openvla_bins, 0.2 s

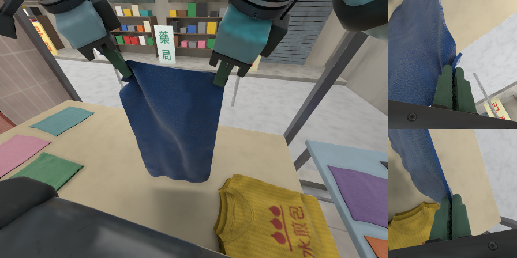R 52 -99 251, -10 29 95, 35 -88 31, 3. L -153 -133 290, 14 36 92, -43 -82 38, 3. Base. Head 15 42. Camera 1401, 0 -74 -67

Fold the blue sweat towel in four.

128 128 128 128 128 128 1 128 128 128 128 128 128 12 128 128 128 128 128
